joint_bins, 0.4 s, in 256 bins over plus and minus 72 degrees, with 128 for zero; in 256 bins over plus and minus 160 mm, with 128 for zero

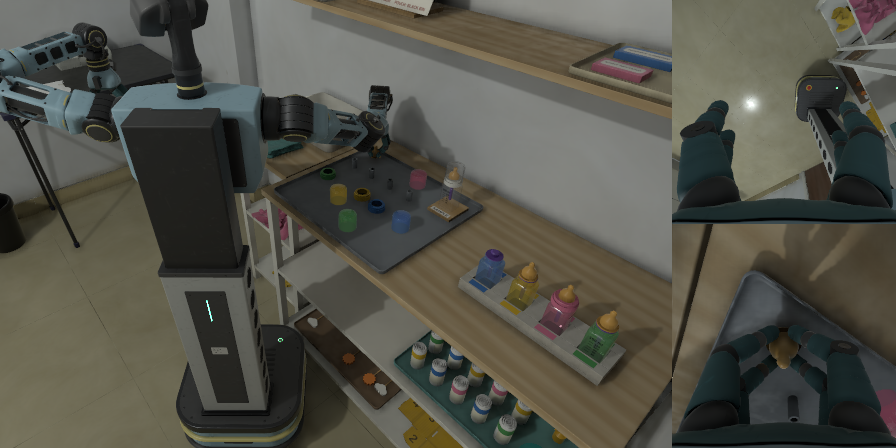R joints 47 46 -31 53 53 -91 98, 535 -486 36, 0 0 -100, -28 -96 0, 8, tips 19 -12 130, 19 12 130, -19 12 130, -19 -13 130. L joints 21 106 -3 129 -66 95 -54, 330 341 289, 0 0 -100, 0 -100 0, 112, tips 19 66 131, 19 -66 131, -19 -66 131, -19 66 131. Torso joints 722. Base. Camera -974 -339 893, 78 0 -62, 0 -100 0

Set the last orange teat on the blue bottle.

142 135 127 139 133 108 133 0 128 130 128 128 126 127 128 126 127 128 130 128 128 128 129 128 128 128 128 255 128 128 128 128 128 128 128 128 128 128 128 128 128 128 128 128
